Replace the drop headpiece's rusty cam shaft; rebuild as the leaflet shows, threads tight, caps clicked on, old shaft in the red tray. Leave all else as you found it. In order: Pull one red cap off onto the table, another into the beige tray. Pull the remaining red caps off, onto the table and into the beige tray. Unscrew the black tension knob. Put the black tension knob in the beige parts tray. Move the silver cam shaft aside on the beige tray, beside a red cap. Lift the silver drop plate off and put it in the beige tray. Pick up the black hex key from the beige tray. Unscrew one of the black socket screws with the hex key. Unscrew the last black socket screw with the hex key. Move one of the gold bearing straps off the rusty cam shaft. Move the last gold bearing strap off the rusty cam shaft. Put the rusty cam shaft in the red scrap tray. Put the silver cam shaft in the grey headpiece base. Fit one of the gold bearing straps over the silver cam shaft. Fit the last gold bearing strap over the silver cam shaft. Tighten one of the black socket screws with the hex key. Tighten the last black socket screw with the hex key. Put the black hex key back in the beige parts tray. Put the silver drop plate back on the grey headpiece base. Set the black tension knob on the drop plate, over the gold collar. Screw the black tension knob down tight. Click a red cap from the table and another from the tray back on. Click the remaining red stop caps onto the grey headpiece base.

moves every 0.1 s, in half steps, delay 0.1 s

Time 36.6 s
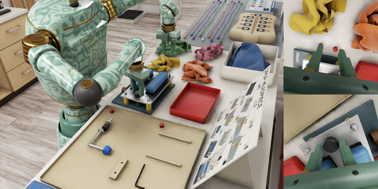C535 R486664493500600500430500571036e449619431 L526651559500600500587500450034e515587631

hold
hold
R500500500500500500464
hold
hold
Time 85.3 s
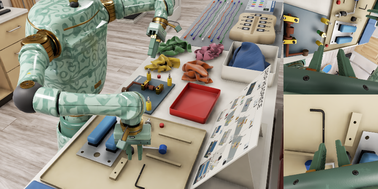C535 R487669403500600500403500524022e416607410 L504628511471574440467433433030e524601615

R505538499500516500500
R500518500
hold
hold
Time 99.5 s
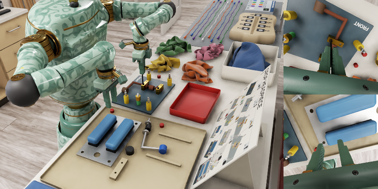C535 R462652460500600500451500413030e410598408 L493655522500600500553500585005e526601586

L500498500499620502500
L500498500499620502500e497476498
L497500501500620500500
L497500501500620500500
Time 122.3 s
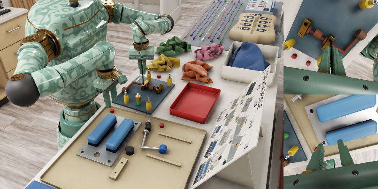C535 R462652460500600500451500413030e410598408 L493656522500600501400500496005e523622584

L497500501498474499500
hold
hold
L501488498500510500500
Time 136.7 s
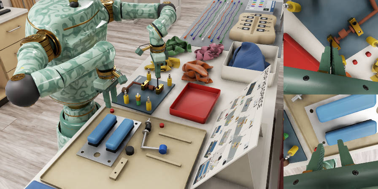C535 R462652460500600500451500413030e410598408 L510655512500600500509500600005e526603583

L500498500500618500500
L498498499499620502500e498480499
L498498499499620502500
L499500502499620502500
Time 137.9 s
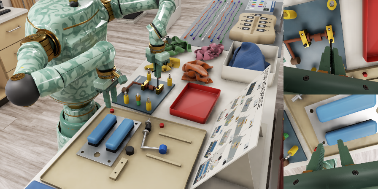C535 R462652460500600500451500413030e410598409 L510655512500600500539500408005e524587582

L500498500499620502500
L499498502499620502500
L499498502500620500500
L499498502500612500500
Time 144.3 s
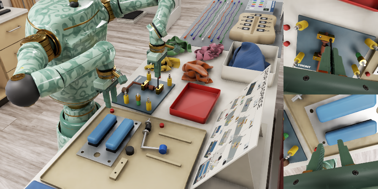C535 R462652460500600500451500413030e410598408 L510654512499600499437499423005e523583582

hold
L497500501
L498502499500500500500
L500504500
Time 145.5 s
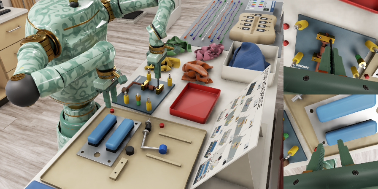C535 R462652460500600500451500413030e410598408 L510656512500600500477500403005e523585581

L499498502498382499500
L499498502500382500500
L500498500501380498500
L498498499501380498500
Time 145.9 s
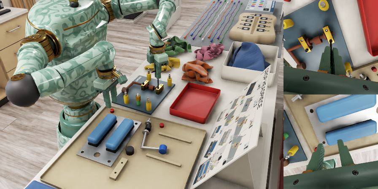C535 R462652460500600500451500413030e410598408 L510656512500600500560500420005e525590582

L500498500501380498500
L500498500500380500500
L499498502500380500500
L499498502501382498500
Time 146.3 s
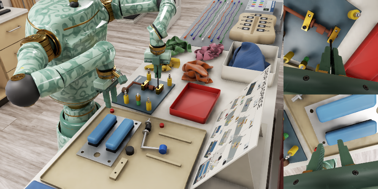C535 R462652460500600500451500413030e410598408 L510656512499600500600501496005e525594582

L497498501501380498500e502530501
L497498501501380498500
L499500502501380498500
L499500502500380500500
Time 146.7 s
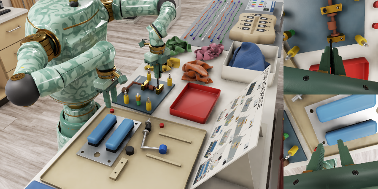C535 R462652460500600500451500413030e410598409 L510655512500600500566500575005e526600583

L499500502500380500500
L497500501500382500500
L497500501502382501500
L498500499502380501500
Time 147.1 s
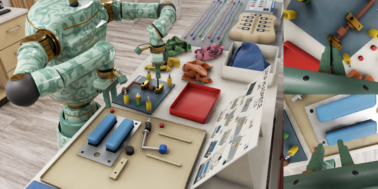C535 R462652460500600500451500413030e410598409 L511655512500600500484500599005e526605583

L497500501500380500500
L497500501500380500500
L497500501500382500500
L498498499500388500500
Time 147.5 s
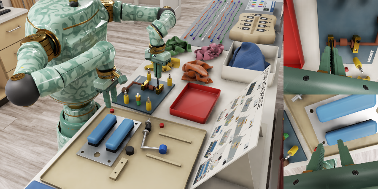C535 R462652460500600500451500413030e410598408 L510655512500600500413500549005e525612582

L498494499500430500500
L498490499499482502500
L498490499499544502500
L500496500500594500500e503478502
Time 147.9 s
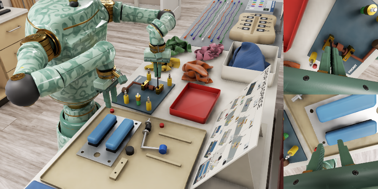C535 R462652460500600500451500413030e410598408 L510654512500600500406500534005e525612582

L499500502500616500500
L499500502499620502500
L500498500499618502500
L500498500499620502500
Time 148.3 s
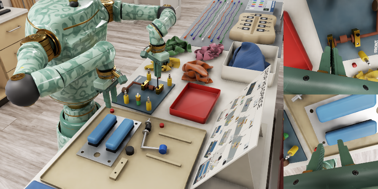C535 R462652460500600500451500413030e410598408 L510654512500600500465500594005e525606582

L500498500497620501500
L500498500497618501500
L499498502499620502500
L497498501500618500500
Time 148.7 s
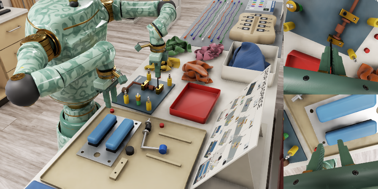C535 R462652460500600500451500413030e410598409 L510654512499600500551500586005e526599583

L498498499499620502500
L500498500499620502500e498480499
L499498502499620502500
L499498502497620501500
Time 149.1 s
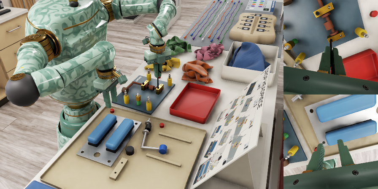C535 R462652460500600500451500413030e410598409 L510654512500600500599500515005e525594582

L497500501499620502500
L500498500499618502500
L500498500499618502500
L499498502499618502500
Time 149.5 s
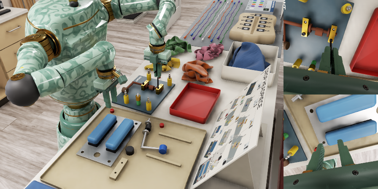C535 R462652460500600500451500413030e410598409 L510654512500600500575500434005e524589582

L499500502499620502500
L499498502499620502500
L499498502500620500500
L499498502499620502500
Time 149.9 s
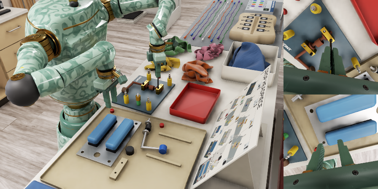C535 R462652460500600500451500413030e410598409 L510654512500600500495500400005e524585582

L500500500499620502500
L500498500499612502500
L497500501500572500500
hold
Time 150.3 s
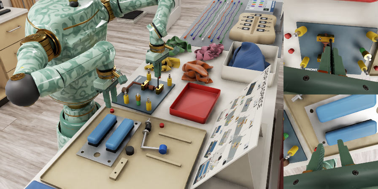C535 R462652460500600500451500413030e410598409 L510654512500600500429499429005e523583581

hold
L502502501500500500500
L500504500
L500506500
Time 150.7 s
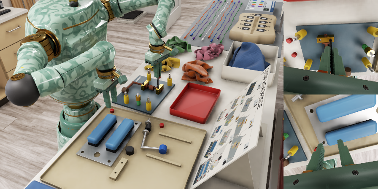C535 R462652460500600500451500413030e410598409 L510655512500600500428500431005e523583581

hold
hold
hold
L499500502500452500500e503512502
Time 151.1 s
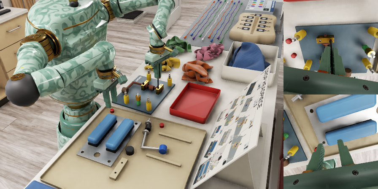C535 R462652460500600500451500413030e410598409 L510655512500600500428500431005e523583581

L497500501501404498500
L497500501501382498500
L498500499501380498500
L500500500500382500500
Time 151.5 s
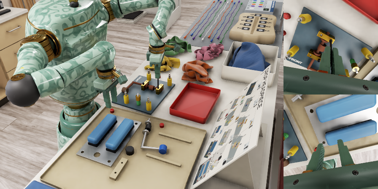C535 R462652460500600500451500413030e410598408 L510655512500600500497500400005e524586581

L500500500500382500500
L499500502499382497500
L499500502499382497500
L500500500501380498500
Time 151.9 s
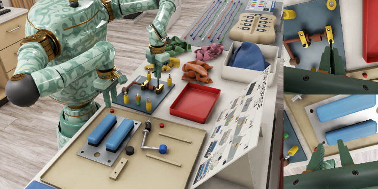C535 R462652460500600500451500413030e410598408 L510655512500600500575499434005e525590582

L500500500500380500500e503528502
L500500500501382498500
L499500502501380498500
L499500502500382500500
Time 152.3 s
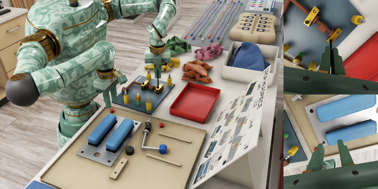C535 R462652460500600500451500413030e410598408 L510655512500600500599500516005e525595582

L499500502500382500500
L499500502501382498500
L497498501501382498500
L497498501501382498500
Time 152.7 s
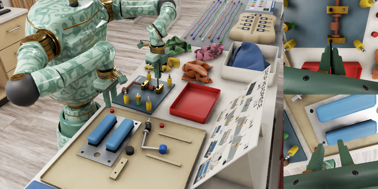C535 R462652460500600500451500413030e410598408 L510655512500600500551500586005e526600583

L497498501500382500500
L497500501500382500500
L497500501500382500500e499536497
L498500499500382500500
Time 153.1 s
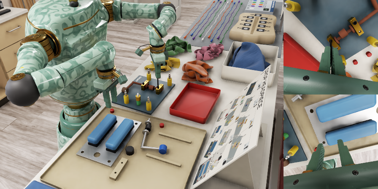C535 R462652460500600500451500413030e410598408 L510655512501600500466500594005e525606583

L498500499500382500500
L498498499500380500500
L497500501500382500500
L497500501500384500500
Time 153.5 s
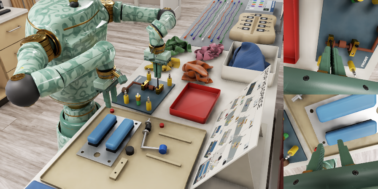C535 R462652460500600500451500413030e410598408 L510655512500600500406500534005e525613582

L498498499500390500500
L498498499500430500500
L498500499500474500500
hold
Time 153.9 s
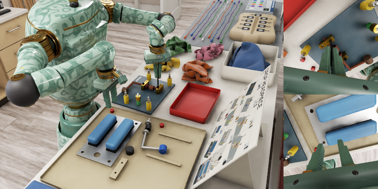C535 R462652460500600500451500413030e410598408 L510655512500600500402500482005e524617581

hold
R519500523500500500534 L499478502
R540500550 L502456508
R561498573 L510436534
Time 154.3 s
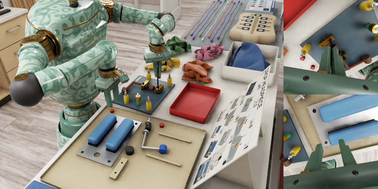C535 R466652465500600500451500413064e418598410 L510651512500600500402500482005e525614581

R574498586 L521430563
R583498596 L530442595500502500500
R583498598 L535464614
R584498601 L537482626502502501500
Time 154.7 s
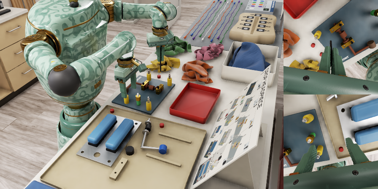C535 R483652484499600500451500413064e443598424 L516639530500600499401500483005e526606599

R582500597 L538494627502502501500
R583506596 L538498625502502501500
R583514596 L536500619502502501500
R577534590 L529502596
